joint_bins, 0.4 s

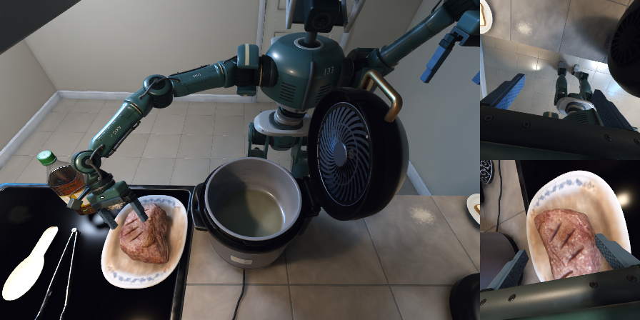R joints 93 65 -114 40 -37 69 -32, 541 -569 1028, 42 40 -81, 0 -90 -44, 110. L joints 164 27 -136 73 -33 110 -150, 387 229 1435, 0 0 -100, 0 -100 0, 110. Torso joints 481. Camera 855 -252 1684, -65 3 -76, 0 100 3

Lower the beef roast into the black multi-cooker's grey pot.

92 132 147 127 165 105 104 255 128 128 128 128 128 128 128 255 128
